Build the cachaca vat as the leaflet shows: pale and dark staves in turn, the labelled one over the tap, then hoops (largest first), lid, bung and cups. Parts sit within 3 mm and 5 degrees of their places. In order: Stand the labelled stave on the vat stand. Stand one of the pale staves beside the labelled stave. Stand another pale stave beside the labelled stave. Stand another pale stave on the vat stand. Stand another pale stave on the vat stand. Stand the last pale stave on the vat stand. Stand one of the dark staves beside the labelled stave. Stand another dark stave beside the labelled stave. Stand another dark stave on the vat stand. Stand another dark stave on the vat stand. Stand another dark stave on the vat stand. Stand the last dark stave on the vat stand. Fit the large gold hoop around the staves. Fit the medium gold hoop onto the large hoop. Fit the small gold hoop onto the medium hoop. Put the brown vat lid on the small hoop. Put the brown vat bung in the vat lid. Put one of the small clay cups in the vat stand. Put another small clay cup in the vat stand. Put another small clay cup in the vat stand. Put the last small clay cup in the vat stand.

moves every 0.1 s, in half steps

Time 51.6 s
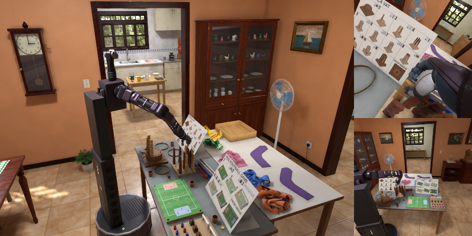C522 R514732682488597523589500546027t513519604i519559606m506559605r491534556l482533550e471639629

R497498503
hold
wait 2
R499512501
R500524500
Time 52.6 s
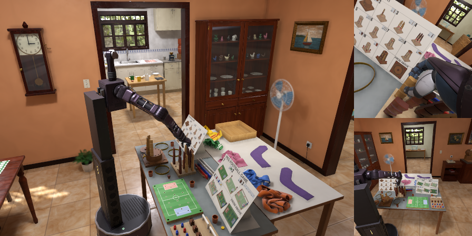C522 R514738683488597523589500546027t513519604i519559606m506559605r491534556l482533550e470645630

R497500500
hold
hold
Rt500507501i499497501m498496501
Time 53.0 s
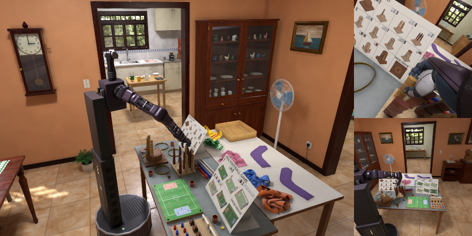C522 R514738682488597523589500546027t513519604i519559606m506559605r491534556l482533550e469645630

R499498501t500510499i499492498m498493497
Rt501511499i499492498m498493497
Rt502512498i499492498m499493497
Rt502511498i499493497m500494498
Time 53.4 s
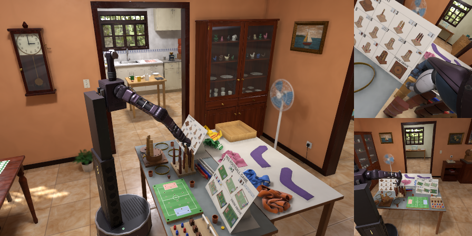C522 R514738682488597523589500546006t514532604i518550604m503550602r491534556l482533550e469645630

Rt502511497i500493497m500494498
Rt501513496i500493497m501494497
Rt501515495i500493498m501494497
Rt500515494m501494497
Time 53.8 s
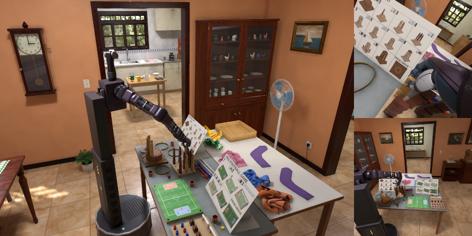C522 R514738682488597523589500546004t515533604i519550604m504548602r491534556l482533550e469645630

hold
Ri499492497
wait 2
R499490501
R499480501
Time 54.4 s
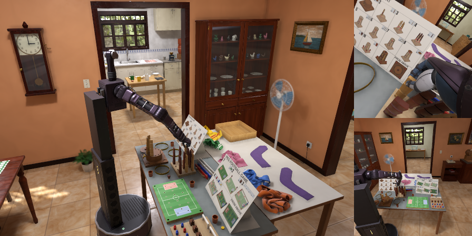C522 R514738683488597523589500546004t515533604i518550604m504548602r491534556l482533550e470645630

R499468501
R499464501
R497474500
R497488500
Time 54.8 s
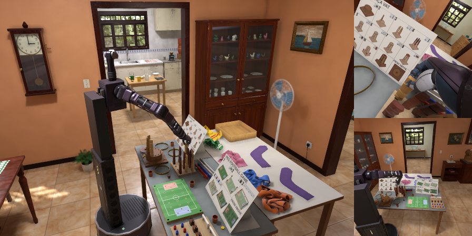C522 R514732683488597523589500546004t515533604i518550604m504548602r491534556l482533550e471639628

hold
hold
hold
R497480503500486500500
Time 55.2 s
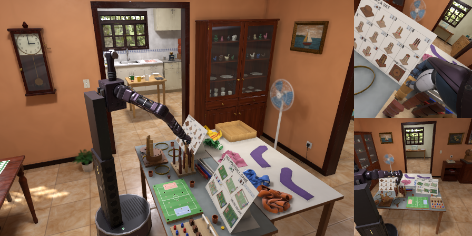C522 R514732682488597523589500546004t515533604i518550604m504548602r491534556l482533550e471639628

R496460504500472500500
R487446507500458500500
R472446515499446501500
R451460525499434501500
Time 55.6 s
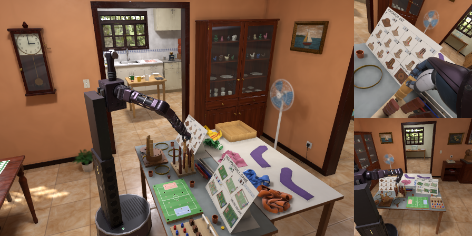C522 R512723684482597519574500568004t515533604i518550604m504548602r491534556l482533550e473631627

R437476534499428501500
R429488537499422501500
R429492540500420503500
R429494537500418503500
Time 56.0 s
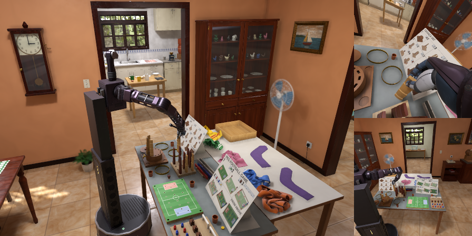C522 R498719690475597507529501596004t515533604i518550604m504548602r491534556l482533550e475628631

R429494537499418501500e511512538
R424494530499420501500e508512532
R421496522499420501500
R418494508499420501500
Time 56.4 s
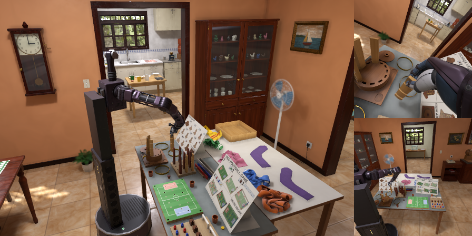C522 R484718695475596492473501596004t515533604i518550604m504548602r491534556l482533550e478630639

R415492496499420501500e506502525
R412492485500422500500e505500518
R409494480500426500500e502504510
R416498478499444501500e500502503
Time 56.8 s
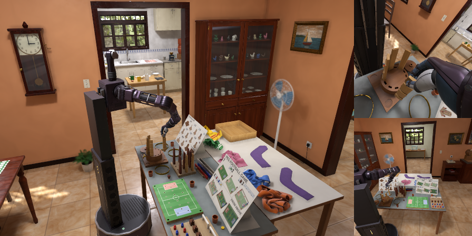C522 R467717692483596479427502568004t515533604i518550604m504548602r491534556l482533550e479629643

R426504482499466501500e497510494
R450512488500484500500e496514493
R470516494500494500500e494520494
R487512499
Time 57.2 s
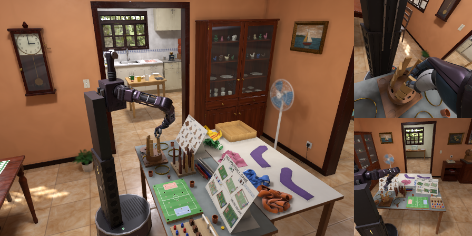C522 R457719689487596476417502555004t515533604i518550604m504548602r491534556l482533550e478632642

hold
hold
hold
R499500499
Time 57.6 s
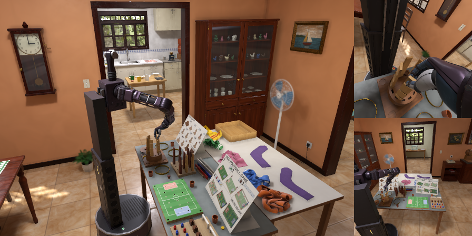C522 R456720689486596476417502555004t515533604i518550604m504548602r491534556l482533550e478632642

R497500497
R497500494
hold
R497502497
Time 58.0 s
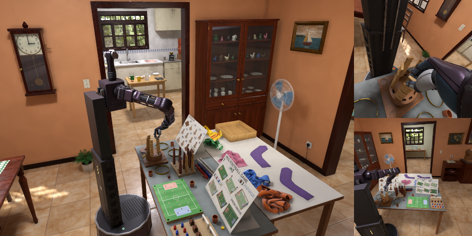C522 R456720688486596476417502555004t515533604i518550604m504548602r491534556l482533550e478632641

R497504500
R497506500
R499506501
R499508501
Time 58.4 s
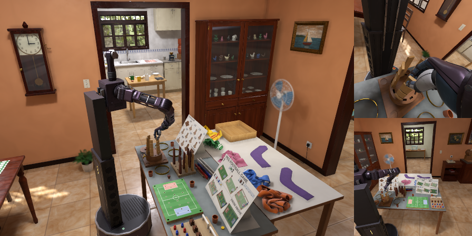C522 R456722688486596476417502555004t515533604i518550604m504548602r491534556l482533550e477633642

R499508501
R497508500
R497508500
R497510503
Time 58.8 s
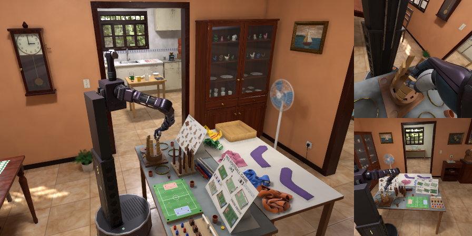C522 R456723688486596476417502555004t515533604i518550604m504548602r491534556l482533550e477634642

R497510503
R499508501
hold
hold
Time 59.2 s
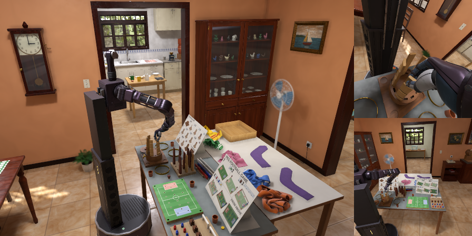C522 R456725688486596476417502555004t515533604i518550604m504548602r491534556l482533550e477636643

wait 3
R497502500
hold
hold
Rt500511496i499494498m500496498
R499500499t500504499i500498500m500498500
Rt500499500i500501500m500501500
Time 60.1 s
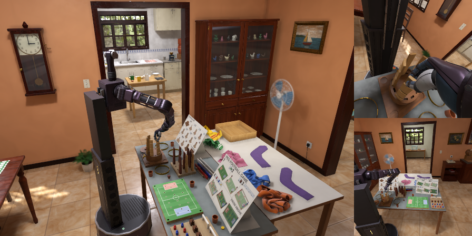C522 R456725688486596476417502555005t515533604i518551604m504549602r491534556l482533550e477636643

R497496500t500497500i500503500m500503500
R499478501t500495500i500505500m500505500
R499460501500502500500t499487500i501510501m500511502
R504454498501510499500t498489500i501506501m501508503
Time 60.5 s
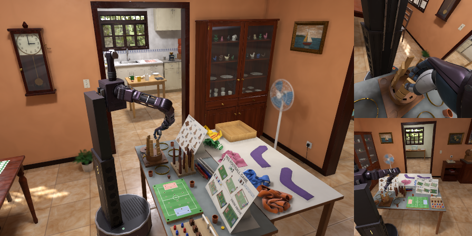C522 R456720688486596477417502556022t514524605i519558605m504557603r491534556l482533550e477633641

R513462493501520499500t498493500m501504502
R536478482503534497500i501500500
R560492472506548497500
R580504457506564494500
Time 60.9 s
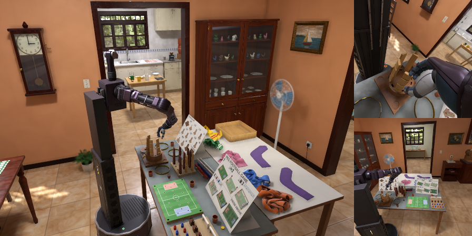C522 R465716684483597484436501576027t513519604i520559605m505559605r491534556l482533550e475629631

R588510448505576491500m500500501
R586512441504580490500
R582512440505582489500
R578512439504584487500
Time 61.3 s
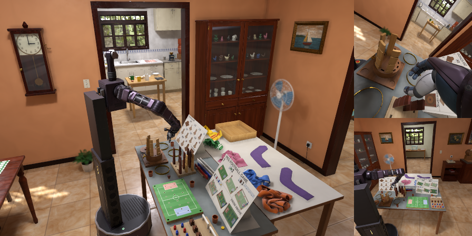C522 R483719672484599497487501599027t513519604i520559605m505559606r491534556l482533550e468629617

R573512437501584487500
R572510436498582487500
R572512433497582489500
R573514432497584489500
